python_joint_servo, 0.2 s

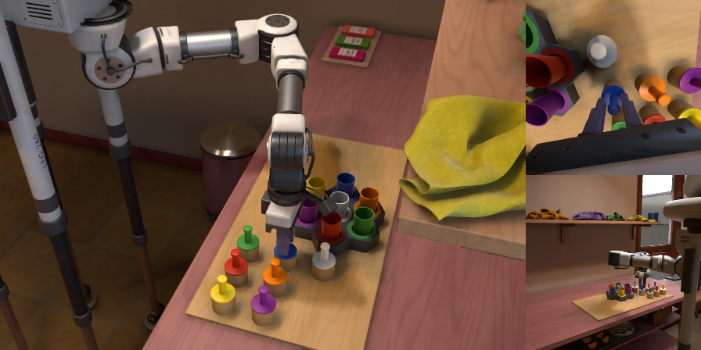R joints -36 91 96 111 91 84 104, 679 -157 70, 1 0 -100, 1 -100 0, 28. Torso joints 663. Base. Camera 895 -938 888, -25 74 -62, 95 32 0
arm.servo_j([-0.622, 1.597, 1.668, 1.939, 1.590, 1.467, 1.819])
arm.gripper.move(0.028)
torso.move(0.663)
base.move(0.000, 0.000, 0.000)

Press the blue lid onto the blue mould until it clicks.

arm.servo_j([-0.621, 1.588, 1.680, 1.937, 1.601, 1.459, 1.818])
arm.gripper.move(0.025)
